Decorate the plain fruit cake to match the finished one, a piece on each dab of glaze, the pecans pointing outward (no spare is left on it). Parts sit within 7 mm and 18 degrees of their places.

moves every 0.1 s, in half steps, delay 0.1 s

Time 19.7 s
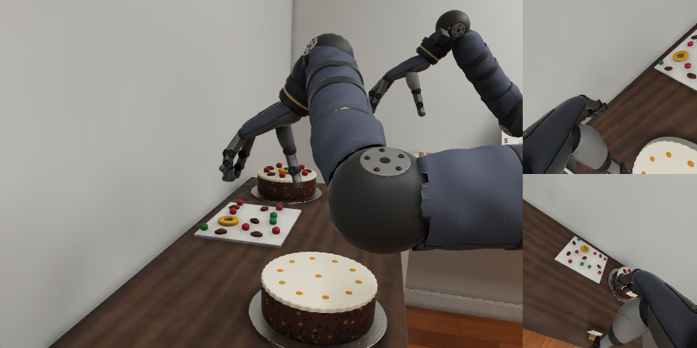C515 R585527511500600500408500540096t515488623i521606624m504606625r487607622l472604602e665532516 L503547424500600500592500460096t515512623i521394624m504394625r487393622l472396602e527529339

hold
R500494500 L500494500
R500482500e500482500 L500482500e500482500
R500466500e502466499 L500466500e500466500
R502452499e500454500 L502452499e500454500
R501446497e491454501 L502446499e499450503
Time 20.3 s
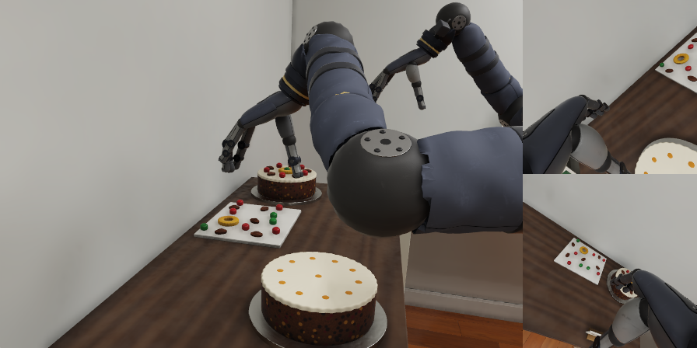C515 R585520511500600500408500540096t515488623i521606624m504606625r487607622l472604602e665526516 L503540424500600500592500460096t515512623i521394624m504394625r487393622l472396602e527522339

R500448500e492454502 L500448500e501450502
R500458500e498460501 L500458500e500460500
R500466500e500466500 L500466500e500468500
R500466500e500466500 L500466500e500466500
R500472500e506466499 L500472500e501468497
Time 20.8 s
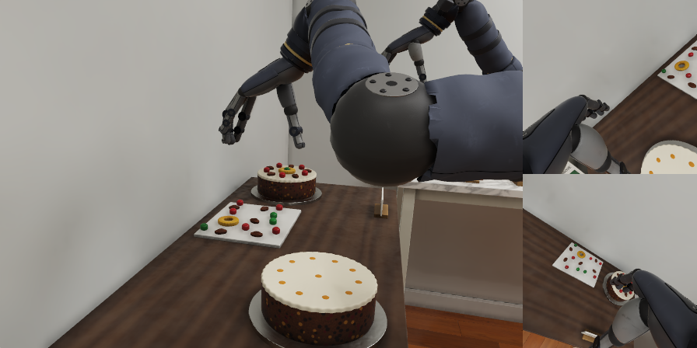C515 R585510511500600500408500540096t515488623i521606624m504606625r487607622l472604602e664517516 L503529424500600500592500460096t515512623i521394624m504394625r487393622l472396602e527513339

R502486499e513474499 Le502478496
Re511488498
hold
hold
hold
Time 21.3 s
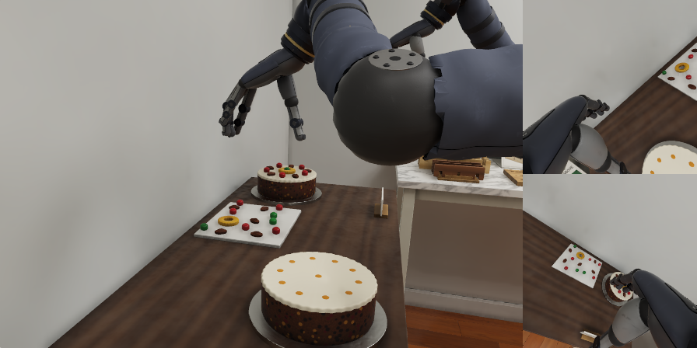C515 R585507511500600500408500540096t515488623i521606624m504606625r487607622l472604602e665512516 L503527424500600500592500460096t515512623i521394624m504394625r487393622l472396602e527509339

hold
B502500494
L502498499 B506500483
R498500501 B511500469
R499502505 L499500505 B516499457
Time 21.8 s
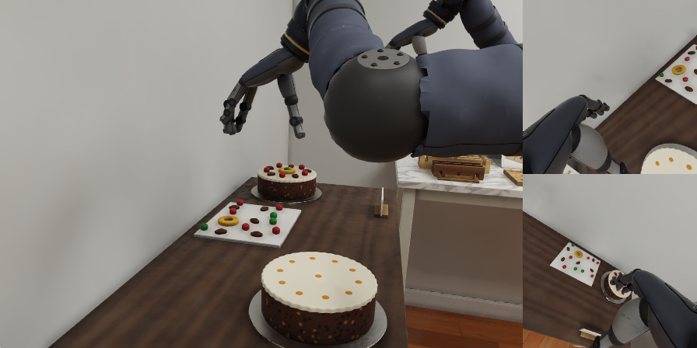C515 R589507514500600500410500544096t515488623i521606624m504606625r487607622l472604602e669512516 L503527431500600500590500456096t515512623i521394624m504394625r487393622l472396602e524508345

B520499447
B523499439
R503500501 L502500503 B525498433
B527498426
B528498424
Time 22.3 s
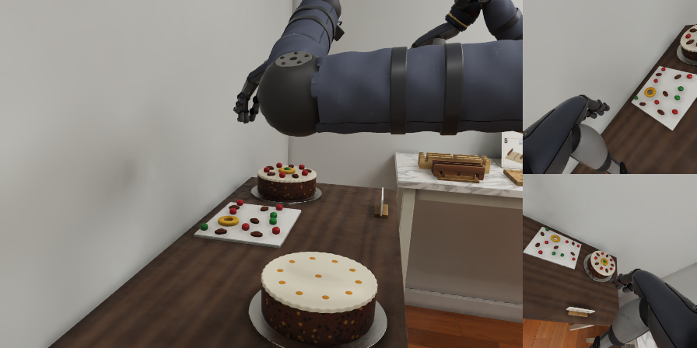C515 R613507531500600500423500564096t515488623i521606624m504606625r487607622l472604602e691512513 L509527470500600500577500436096t515512623i521394624m504394625r487393622l472396602e509508382

B529498423
R501500502 B529498423
B528498427
B525498432
B522498439
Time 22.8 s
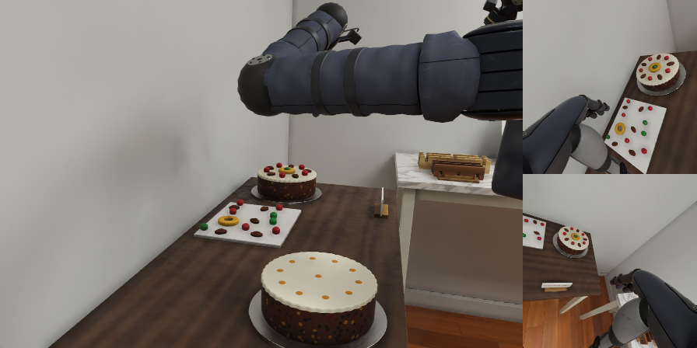C515 R644507543500600500444500583096t515488623i521606624m504606625r487607622l472604602e715512504 L528527513500600500556500417096t515512623i521394624m504394625r487393622l472396602e503508428

B519499448
L500498496 B516499459
R496498498 B512499470
B507500482
R496500498 L496500498
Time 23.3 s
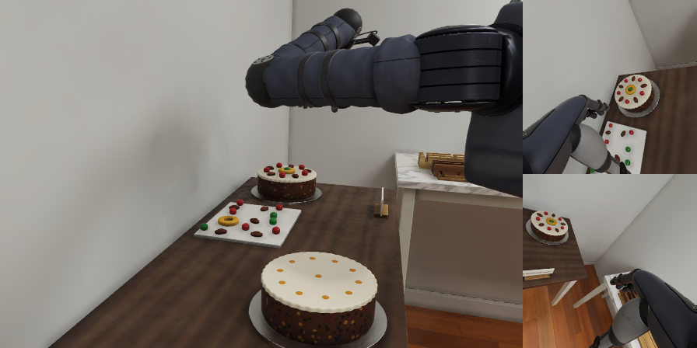C515 R661507546500600500456500590096t515488623i521606624m504606625r487607622l472604602e725512497 L542527532500600499544500410096t515512623i521394624m504394625r487393622l472396602e505508451

L497498495
hold
R499498498
hold
hold
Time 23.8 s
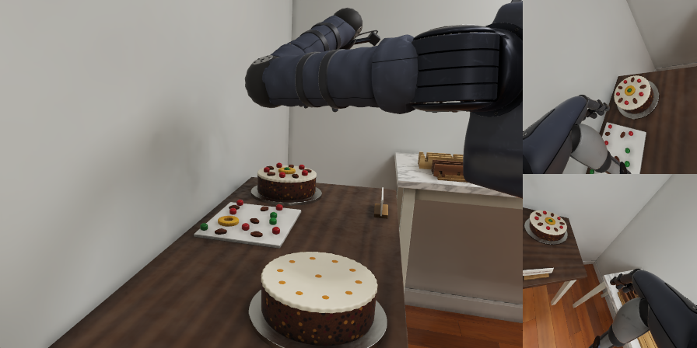C515 R660507546500600500456500590096t515488623i521606624m504606625r487607622l472604602e725512497 L542527532500600500544500410096t515512623i521394624m504394625r487393622l472396602e505508451

hold
hold
hold
B500500503
B500500511
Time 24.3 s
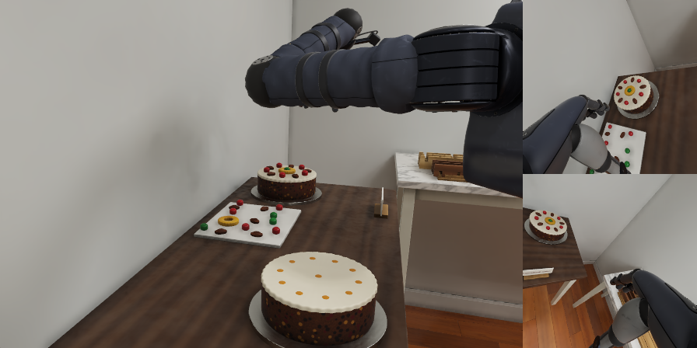C515 R660507546500600500456500590096t515488623i521606624m504606625r487607622l472604602e725512497 L541527532500600500544500410096t515512623i521394624m504394625r487393622l472396602e505508451

B500500522
L496500498 B500500533
R495498499 B500500542
B500500550
R497500499 L497500499 B500500558
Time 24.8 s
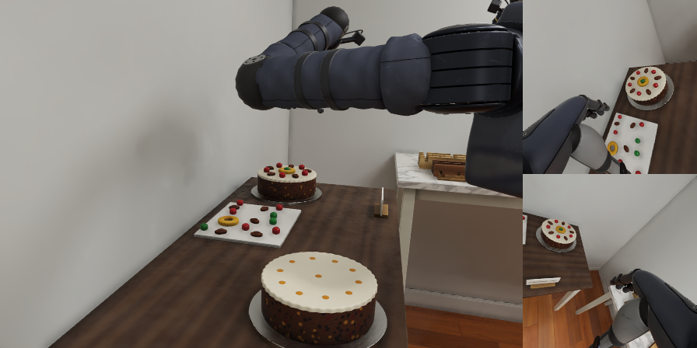C515 R641507549500600500445500583096t515488623i521606624m504606625r487607622l472604602e711512510 L525527520500600500555500417096t515512623i521394624m504394625r487393622l472396602e499508435

R497500499 B500500565
L499500498 B500500571
L498500497 B500500575
B500500579
B500500581
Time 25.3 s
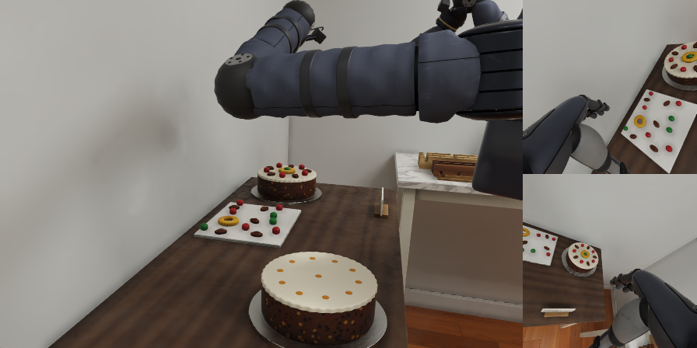C515 R606507550500600500427500568096t515488623i521606624m504606625r487607622l472604602e687512527 L500527494500600500573500432096t515512623i521394624m504394625r487393622l472396602e495508409

B500500581
B500500580
B500500579
B500500575
B500500570
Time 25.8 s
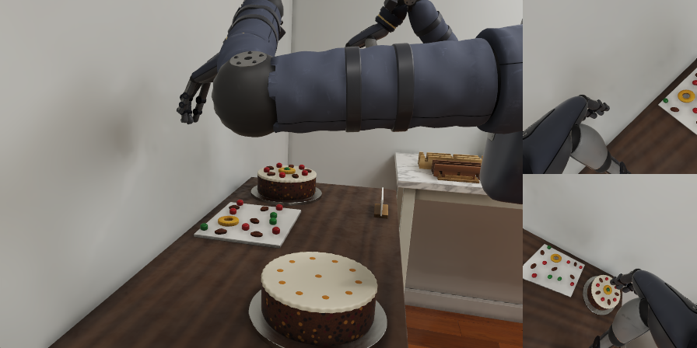C515 R559507537500600500409500541096t515488623i521606624m504606625r487607622l472604602e639512541 L476527450500600500591500459096t515512623i521394624m504394625r487393622l472396602e501509364

B500500564
B500500558
B500500550
B500500541
R503500501 L501500502 B500500531
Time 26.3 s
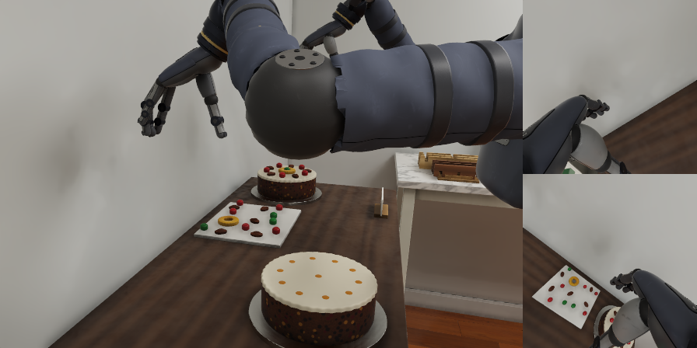C515 R534507522500600500403500522096t515488623i521606624m504606625r487607622l472604602e614512542 L470527421500600500597500478096t515512623i521394624m504394625r487393622l472396602e509509344

R504500502 B500500521
L502498503 B501500510
R502500503 L501498506
L500500504
hold
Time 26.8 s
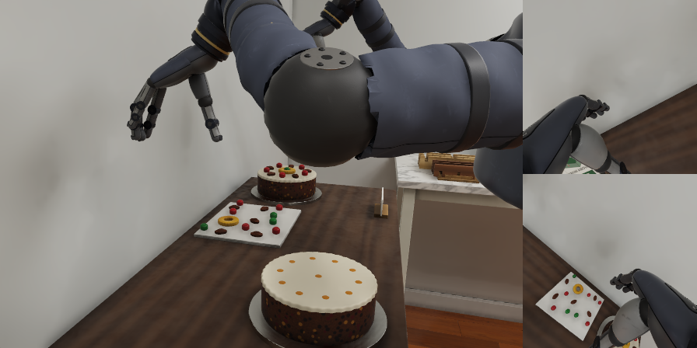C515 R528507518500600500401500517096t515488623i521606624m504606625r487607622l472604602e605512542 L469527414500600500599500483096t515512623i521394624m504394625r487393622l472396602e513508337

hold
hold
hold
hold
hold
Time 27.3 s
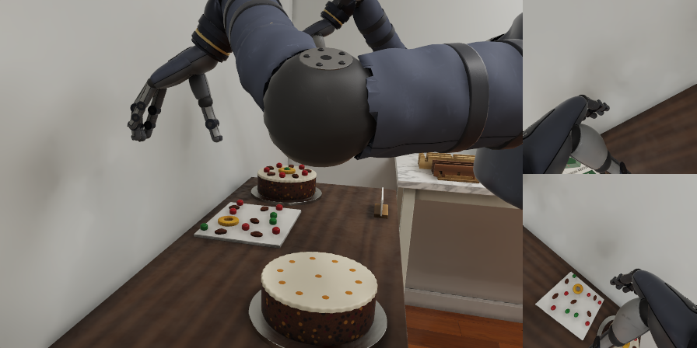C515 R528507518500600500402500517096t515488623i521606624m504606625r487607622l472604602e605512542 L469527414500600500598500483096t515512623i521394624m504394625r487393622l472396602e513509337

Rm500498500
Ri498500500m500481499r500489501l500498501
Ri496500500m500456485r500458494l502476507
Ri495500500m502445462r502437467l506446496
Rm502459456r503449447l507439468
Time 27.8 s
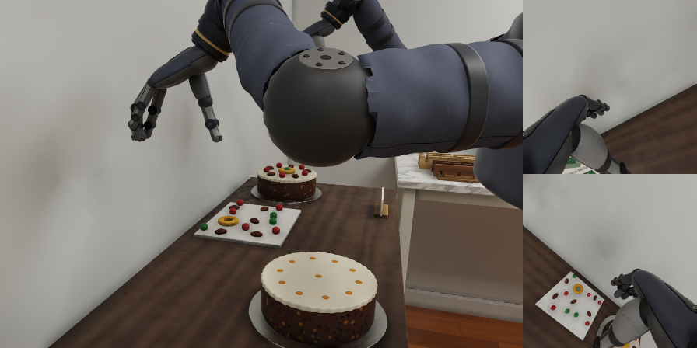C515 R528507518500600500402500517081t515488623i517606624m504561609r488563614l474577609e605512542 L469527414500600500598500483096t515512623i521394624m504394625r487393622l472396602e513509337

Ri498500500m502482469r502477457l505461455
Rl501489465
Rm500499494r500500496l500501484
Rt500501500i500499500m500500495r500500495
R498510504500502500500t500509501i500491501l501500497 L503500489500498500500
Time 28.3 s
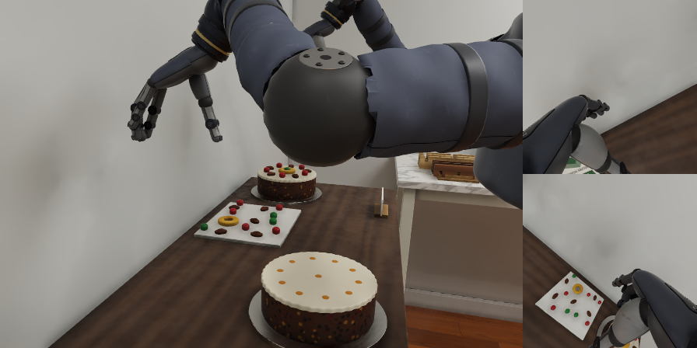C515 R528507518500600500402500517071t515488623i516605624m506543576r490540570l478539562e605512542 L469527414500600500598500483096t515512623i521394624m504394625r487393622l472396602e513509337

R493524508500506500500t500513501i500489501 L507500473500496500500
R487544514500508500500t500514499i500485495 L512500449500494500500
R483560519500510500500t500512493i500486489 L518498427500492500500
R480574525500514500500t500513486i500486483 L522500411500492500500
R478584529501514502500t501511485i501489488 L525500403500492500500
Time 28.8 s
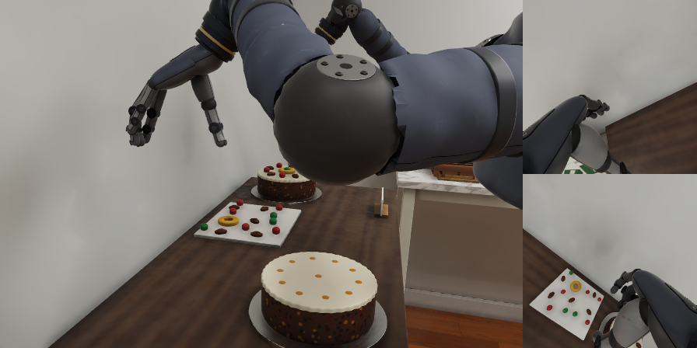C515 R525518522501600500403501524042t515507620i516584617m506544574r490540566l479539560e610513542 L472527402500600500599500488096t515512623i521394624m504394625r487393622l472396602e515510328

R476590530501514502500t501512489i501490494 L524500398500490500500
R475592533501512502500t501511495 L524500398499490498500e542500413
R475592533500512500500t500506497i501496498m500500499r500501499l500500499 L526500397499492498500e550496411
R474592531500514500500t500502499i500496500m501500500r500501500 L524498398500492500500e557496414
R474592531501514502500t500501500i500497500m500500501 L523500396499492498500
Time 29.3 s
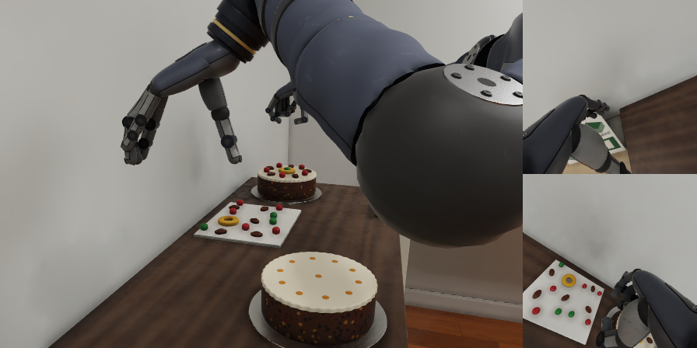C515 R518543531501600499407501536020t517522606i517571607m506544574r490540566l479539560e617515542 L479527374499600500600501496096t515512623i521394624m504394625r487393622l472396602e525511305

R476592530501514502500m500500501 L525500395499490498500
R476592530500514500500t500502500i500499500 L526500397499490498500
R476592530500514500500t501507498i502492497m500500498r500500498l500501499 L526500397500492500500
R476592530501512502500t500502500i500499500m500500499r500499500l500500501 L526500397500492500500
R476594530503512501500t500504499i500497499m500500499r500500499l501500500 L526500397500490500500
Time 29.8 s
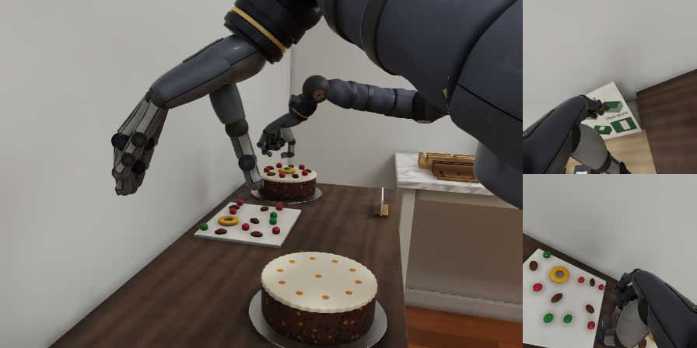C515 R511570540500600499412500548012t517527606i518564606m506544573r490540565l478539559e613530538 L486527343500600500600500505096t515512623i521394624m504394625r487393622l472396602e550509280

R478592529503514501500t500498501i499504502m500500501r500500501l500500501 L524498405499490498500
R478592529501514502500 L521500416499492498500
R478588526500514500500 L515500434500492500500
R481578523500514500500i500501500 L510500453500492500500
R487560517501512502500 L506500474
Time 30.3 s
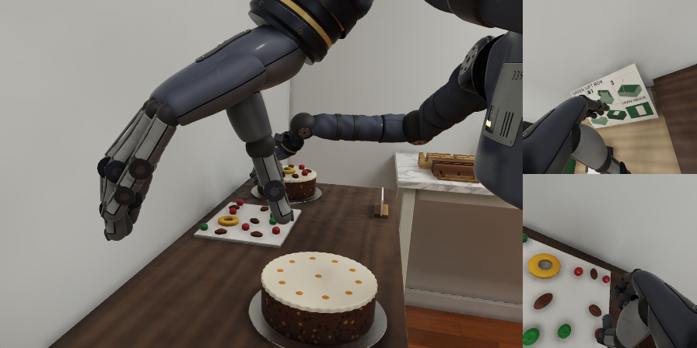C515 R506592546500600499418501558015t517526606i517568608m506544574r490540566l478539560e608541533 L491527324500600500599500512096t515512623i521394624m504394625r487393622l472396602e567503271

R492544509501510502500 L501500490500498500500
R498526504502508499500
hold
hold
hold
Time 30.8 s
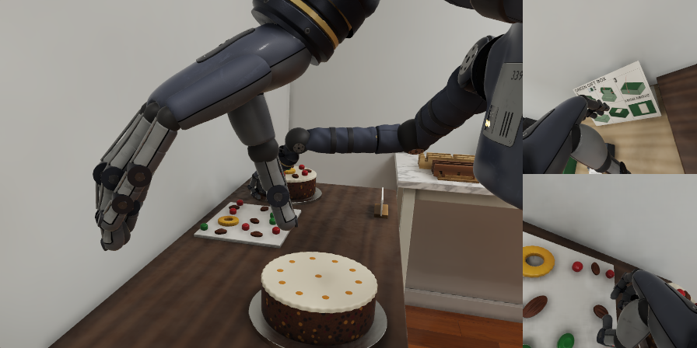C515 R505600548500600500422500563015t517526607i517568608m506544574r490540566l478539560e604546529 L491527322500600500599500514096t515512623i521394624m504394625r487393622l472396602e570502270

hold
R500500500
R500504500500498500500
R500508500
R502510499500498500500
R502512499
R500512500500498500500
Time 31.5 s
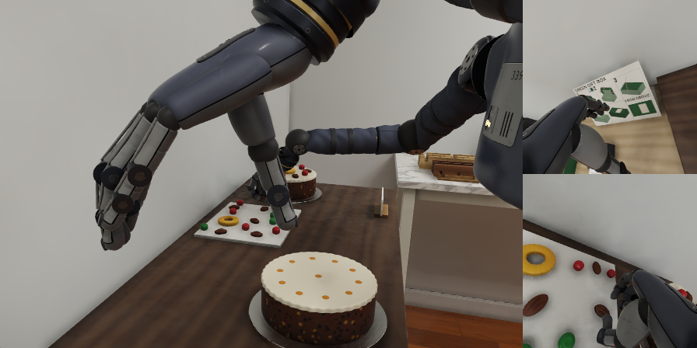C515 R505601548500600500422500562015t517526607i517568608m506544574r490540566l478539560e604547529 L491527322500600500599500514096t515512623i521394624m504394625r487393622l472396602e570502270

R500512500
R500510500501498502500
R502512499
R500510500 L502500499
R500510500
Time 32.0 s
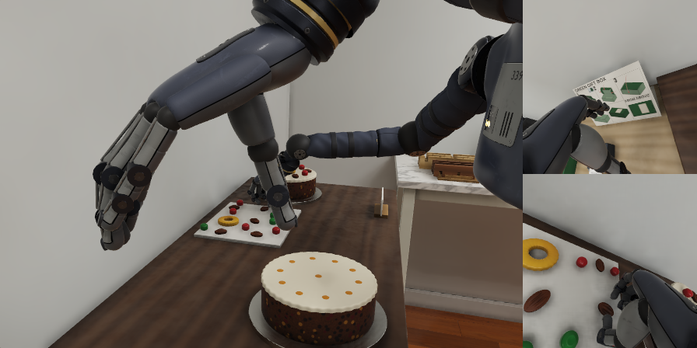C515 R505605548500600500421500561015t517526607i517568608m506544574r490540566l478539560e605548528 L491527322500600500599500514096t515512623i521394624m504394625r487393622l472396602e570502270

R500512500
R500512500
R500512500
R500512500
R502512499
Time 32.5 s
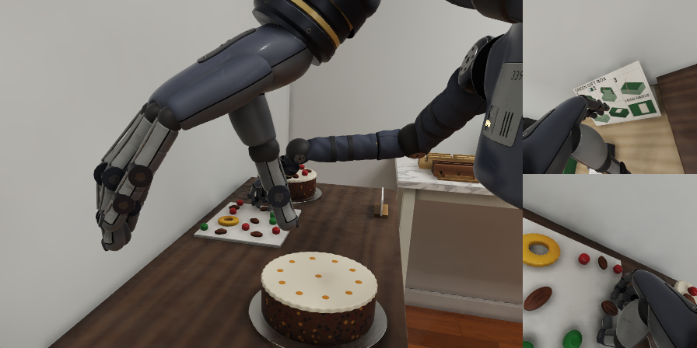C515 R505608548500600500421499561015t517526607i517568608m506544574r490540566l478539560e604549527 L491527322500600500599500514096t515512623i521394624m504394625r487393622l472396602e571502270

R500500500
hold
R500500500
hold
hold
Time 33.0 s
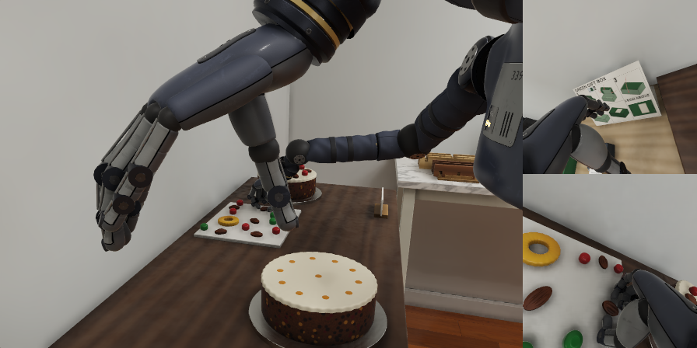C515 R505608548500600500421499561015t517526606i517568607m506544574r490540566l478539560e604549527 L491527322500600500599500514096t515512623i521394624m504394625r487393622l472396602e571502270

hold
Rt500501500
Rt500505500i500495500
hold
Ri501495500
Ri501495500
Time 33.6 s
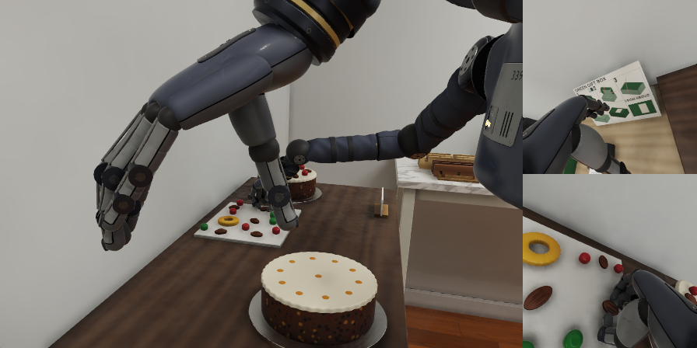C515 R505608548500600500421499561010t517529607i517565608m506544574r490540566l478539560e604549527 L491527322500600500599500514096t515512623i521394624m504394625r487393622l472396602e571502270

Rt501501500i501495500
Rt500502500i500495500
Rt501499499i500499499
Rt500501498i500499498m500500497r500500497l501500498
R500496500499498498500
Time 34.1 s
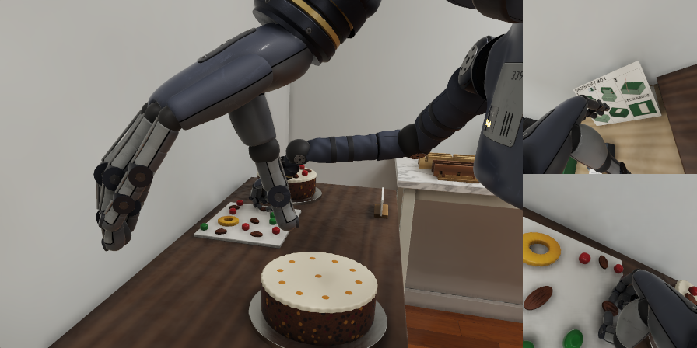C515 R505608548500600500421499561007t517530607i518560608m506544574r490540566l478539560e604549527 L491527322500600500599500514096t515512623i521394624m504394625r487393622l472396602e571502270

R501486497t500504499i500497499m500500497r500500497l501500497
R500470493498494501500m500500497r500500497
R501456486498486501500m500500497r500500497l500500498
R504446470500480500500m500500497r500500497l500500498
R507442448500474500500i501496498m500500497r500501498l500501498
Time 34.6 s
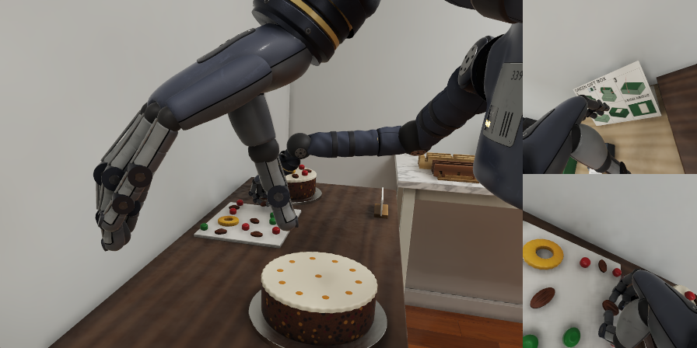C515 R505602546500600500417500556006t518532606i518561608m506544569r490540562l479539556e606547529 L491527322500600500599500514096t515512623i521394624m504394625r487393622l472396602e571502270

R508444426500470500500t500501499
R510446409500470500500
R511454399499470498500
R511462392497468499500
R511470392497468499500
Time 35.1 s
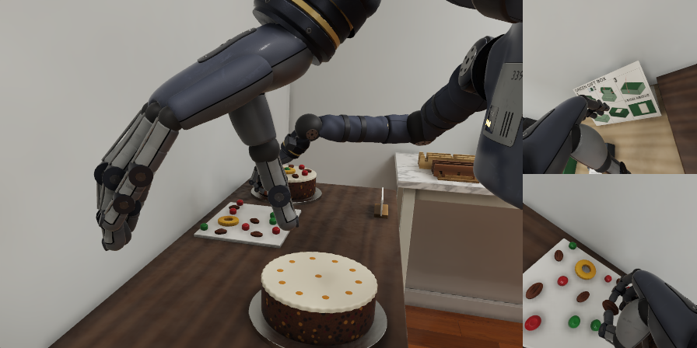C515 R507587523500600500405500530005t518532606i518561608m506544566r490541560l479540554e610541533 L491527322500600500599500514096t515512623i521394624m504394625r487393622l472396602e571502270

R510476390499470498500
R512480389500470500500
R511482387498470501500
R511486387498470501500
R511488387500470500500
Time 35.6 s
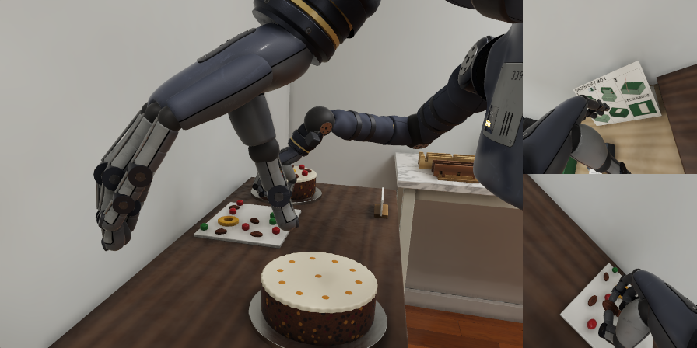C515 R510582496500600500400500505005t518532606i518561608m506544566r490541560l479540554e606544531 L491527322500600500599500514096t515512623i521394624m504394625r487393622l472396602e571502270

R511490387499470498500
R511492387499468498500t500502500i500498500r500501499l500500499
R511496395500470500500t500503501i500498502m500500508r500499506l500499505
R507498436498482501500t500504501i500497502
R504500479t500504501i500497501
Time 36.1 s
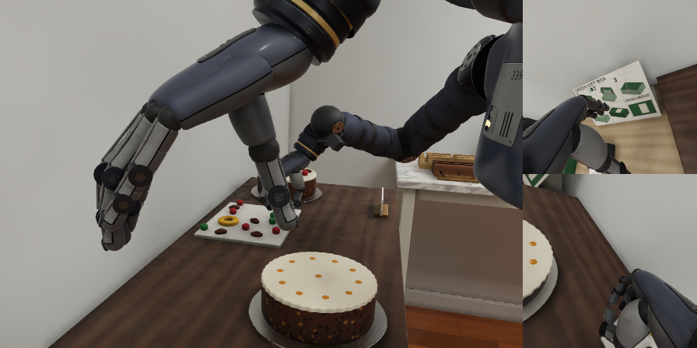C515 R513579466500600500403500477001t518534605i519556607m506543568r490541561l478540555e595552523 L491527322500600500599500514096t515512623i521394624m504394625r487393622l472396602e571502270

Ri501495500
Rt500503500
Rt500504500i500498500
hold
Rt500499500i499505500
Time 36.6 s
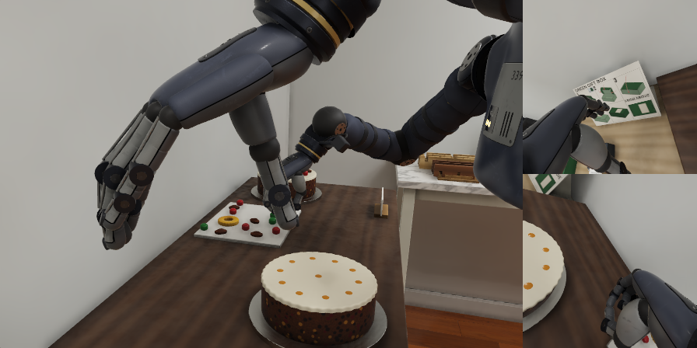C515 R513579464500600499403500475000t518539607i519552608m506544574r490540566l478539559e595553522 L491527322500600500599500514096t515512623i521394624m504394625r487393622l472396602e571502270

R502502511500508500500t500490499i499512499
R505506525502516499500t499488499i498515499
R507510540502526499500t499489501
R508514553500534500500t500494500i499505500
R508518565500536500500
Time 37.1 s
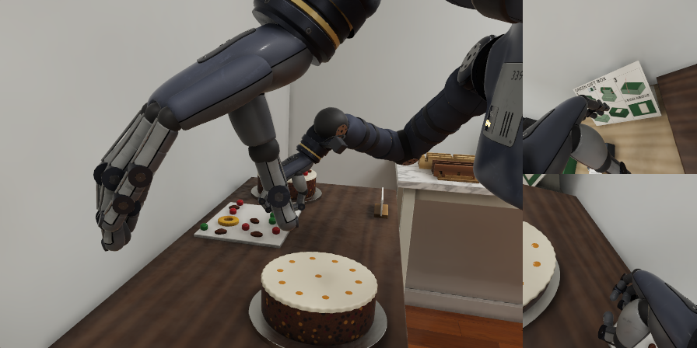C515 R514581470500600500401500489013t517528607i517567607m506544574r490540566l478539559e599553523 L491527322500600500599500514096t515512623i521394624m504394625r487393622l472396602e571502270

R509520571500536500500
R509522576501536502500
R509524576501536502500
R509524576502536499500
R510524573502538499500
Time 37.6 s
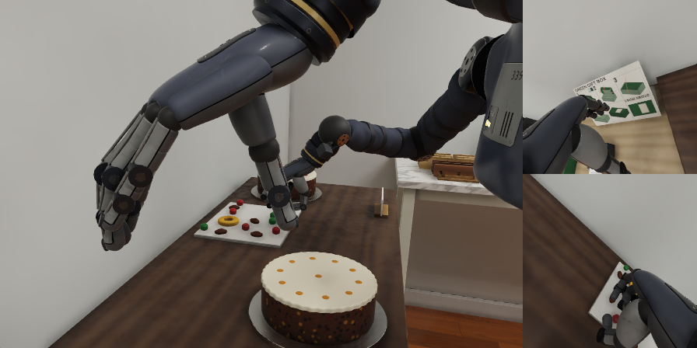C515 R517587489500600499403500522014t517526606i517567607m506544574r490540566l478539559e610550527 L491527322500600500599500514096t515512623i521394624m504394625r487393622l472396602e571502270

R508524574500538500500
R508526574500536500500
R510530573502536499500
R511532570502536499500
R507532560500536500500
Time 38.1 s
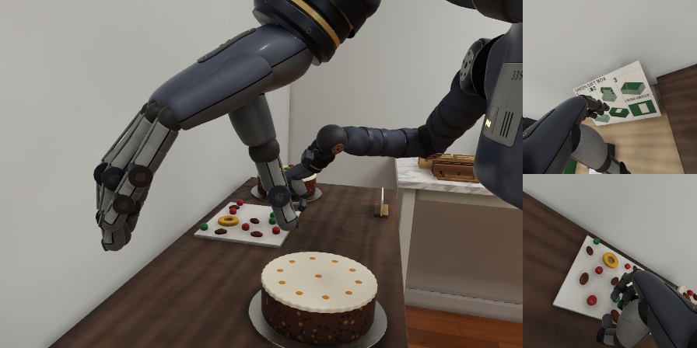C515 R519593507500600500414500551014t518526606i517567607m506544574r490540566l478539559e615550527 L491527322500600500599500514096t515512623i521394624m504394625r487393622l472396602e571502270

R506532550500536500500
R504530535502534499500e495518487
R502524520503528501500
R501514506501518502500
hold
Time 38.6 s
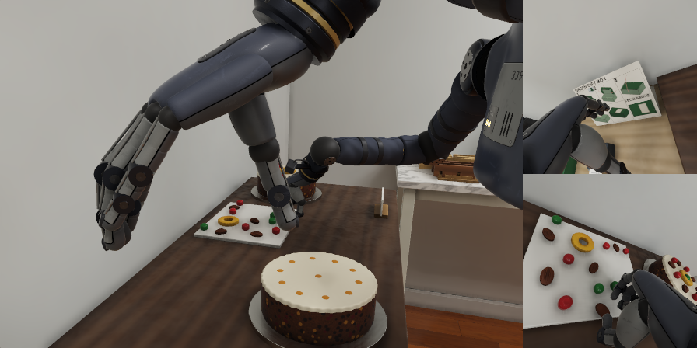C515 R520602519500600500435500576014t518526606i517567607m506544574r490540566l478539559e615554524 L491527322500600500599500514096t515512623i521394624m504394625r487393622l472396602e571502270

hold
R501500502490500510500i500501500
R501502502479502524500
R504504502478504529500
R505502501478504529500
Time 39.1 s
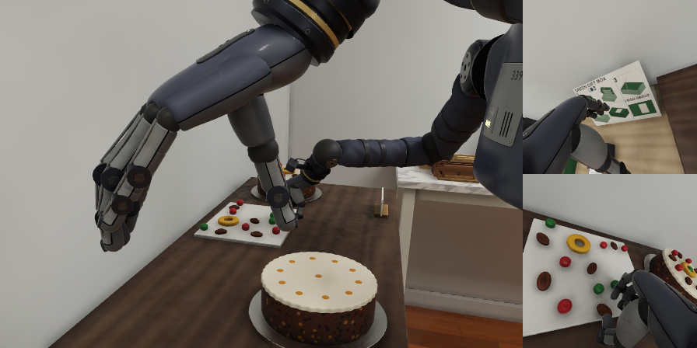C515 R520602519491599492437500578015t518526606i517568607m506544574r490540566l478539559e619554524 L491527322500600500599500514096t515512623i521394624m504394625r487393622l472396602e571502270

R503502501476502530500
R502502499476502530500
R503504501478502529500
R504506502479504528500
R503514501487502517500
